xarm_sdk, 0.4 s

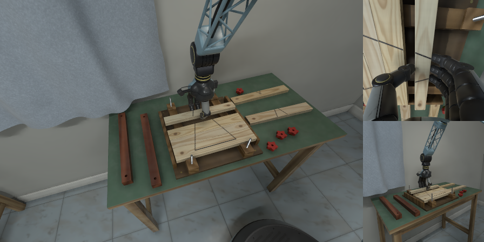R 745 -15 851, 4 -1 -100, 95 -31 4, 32, tips 0 -31 175, 30 25 177, 0 25 177, -30 24 178. Base. Camera 330 337 1385, 58 -34 -74, -56 -83 -5
arm.set_servo_cartesian([745.5, -15.0, 850.5, 177.8, -0.2, 71.9])
arm.set_gripper_position(181)
arm.move_thumb(0.0, -31.2, 174.9)
arm.move_index(30.3, 24.7, 177.4)
arm.move_middle(0.0, 24.6, 177.4)
arm.move_ring(-30.3, 24.3, 177.6)
base.move(0.0, 0.0, 0.0)

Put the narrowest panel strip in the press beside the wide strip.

arm.set_servo_cartesian([747.1, -16.4, 846.6, 177.8, -0.3, 72.4])
arm.set_gripper_position(99)
arm.move_thumb(0.0, -13.1, 168.9)
arm.move_index(30.3, 14.7, 174.4)
arm.move_middle(0.0, 15.5, 174.4)
arm.move_ring(-30.3, 14.2, 174.6)
base.move(-0.1, 0.0, 0.0)
